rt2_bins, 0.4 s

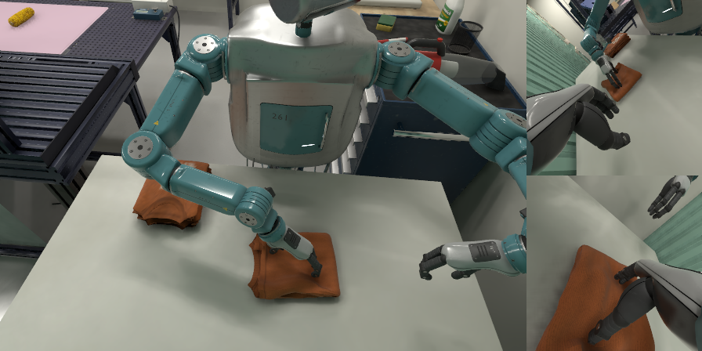R 491 7 22, 0 0 -100, 38 92 0, 96, tips 15 -13 123, 21 106 124, 4 106 125. L 560 301 152, 0 0 -100, 9 100 0, 42, tips 15 -18 125, 22 -76 125, 4 -75 125. Base. Camera 820 -66 751, -64 -2 -77, -5 100 1

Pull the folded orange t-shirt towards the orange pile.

0 129 127 128 129 128 74 1 128 128 128 128 128 128 128 128 128 128 128 128 128 128 128 143 128 128 128 128 128 128 128 128 128 128 128 128
